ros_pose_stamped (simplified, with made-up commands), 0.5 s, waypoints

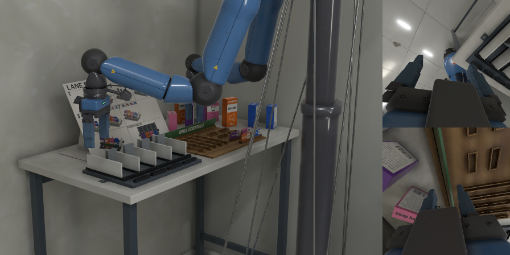R 403 -430 70, 0 0 -100, -92 40 0, 44. L 495 328 175, 0 0 -100, 0 -100 0, 94. Base. Camera -195 1865 640, 25 -94 -25, -97 -26 0
right_pose: {position: {x: 0.4028, y: -0.4302, z: 0.0701}, orientation: {x: -0.546, y: 0.838, z: -0.001, w: 0.001}}
right_gripper: {position: 0.0443}
left_pose: {position: {x: 0.4947, y: 0.3276, z: 0.1754}, orientation: {x: -1.000, y: 0.000, z: -0.001, w: 0.001}}
left_gripper: {position: 0.0940}
base: {forward: 0.0000, left: 0.0000, turn_left: 0.000}

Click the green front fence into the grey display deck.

right_pose: {position: {x: 0.4030, y: -0.4306, z: 0.0370}, orientation: {x: -0.546, y: 0.838, z: -0.001, w: 0.001}}
right_gripper: {position: 0.0043}
left_pose: {position: {x: 0.4945, y: 0.3278, z: 0.1754}, orientation: {x: -1.000, y: 0.000, z: -0.002, w: 0.001}}
base: {forward: 0.0000, left: -0.0001, turn_left: 0.000}
